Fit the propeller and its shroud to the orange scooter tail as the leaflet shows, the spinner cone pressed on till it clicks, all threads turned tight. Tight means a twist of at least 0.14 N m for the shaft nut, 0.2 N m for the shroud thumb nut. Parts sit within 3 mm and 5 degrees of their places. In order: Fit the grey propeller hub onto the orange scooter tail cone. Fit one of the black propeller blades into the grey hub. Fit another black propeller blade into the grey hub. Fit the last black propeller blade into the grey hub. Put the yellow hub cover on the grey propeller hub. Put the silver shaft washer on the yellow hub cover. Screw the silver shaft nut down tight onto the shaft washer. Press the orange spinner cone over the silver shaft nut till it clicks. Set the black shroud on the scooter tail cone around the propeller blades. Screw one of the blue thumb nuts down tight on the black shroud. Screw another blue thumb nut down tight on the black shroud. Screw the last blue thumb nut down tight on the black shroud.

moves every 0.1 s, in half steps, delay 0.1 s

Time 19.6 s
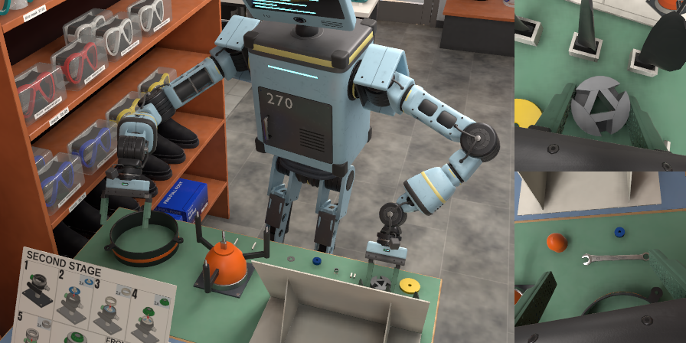C534 R407767585490581442401500516110e419729693 L587812566481581444405500532057e653715609

Le510512513
hold
Le506510510
L499498498e507512512
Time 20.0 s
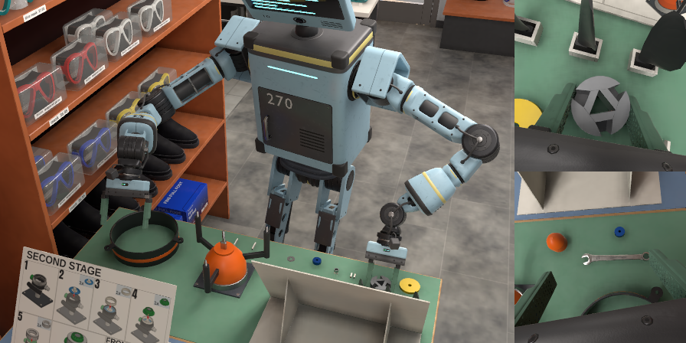C534 R407767585490581442401500516110e419729693 L587812566481581444405500531057e654717611

Le507512512
hold
Le504510509
hold
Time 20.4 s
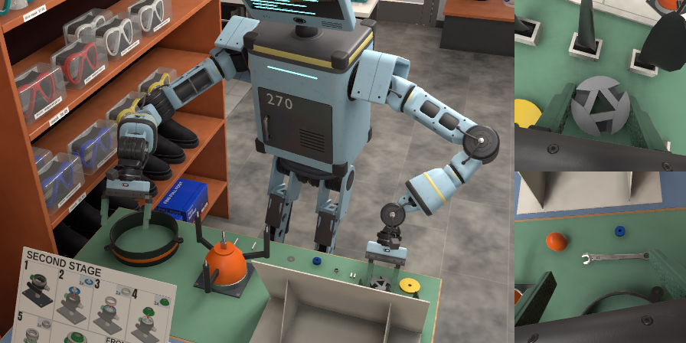C534 R407767585490581442401500516110e419730693 L587812565481581444405500531057e655720613

hold
L500500500
hold
hold
L498482501
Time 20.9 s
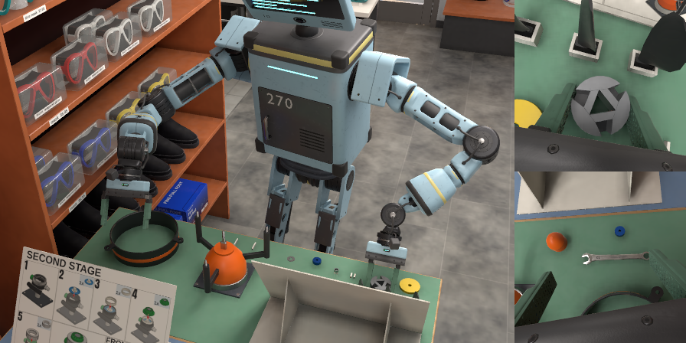C534 R407767585490581442401500516110e419729693 L587812566481581444405500531057e656720614

L496462501501496504500
L482440503508482514500
L464424506515468526500
L450414509522452539500
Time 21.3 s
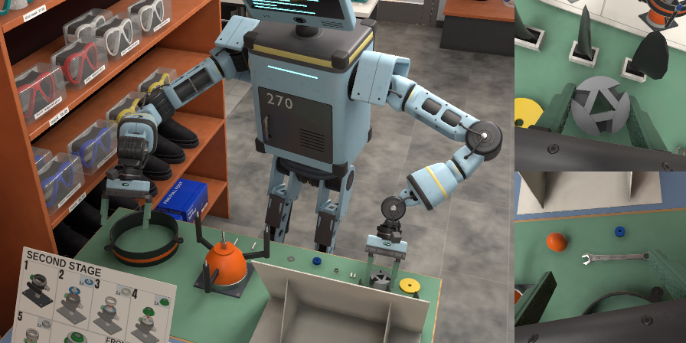C534 R407767585490581442401500516110e419729693 L585804566481581445403494525057e657716614

L440412511528440547500
L434416512533434549500
L431422510536430552500
L431430510538426552500
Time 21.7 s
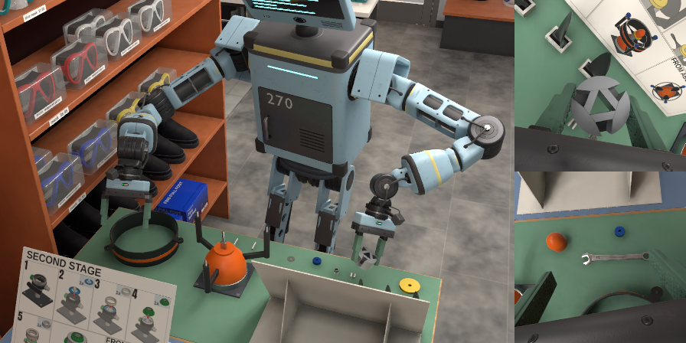C534 R407767585490581442401500516110e419729693 L572785568476584452410462479057e656714613

L432436512539426549500
L434442512540426546500
L435448511541424544500
L435454511543424543500
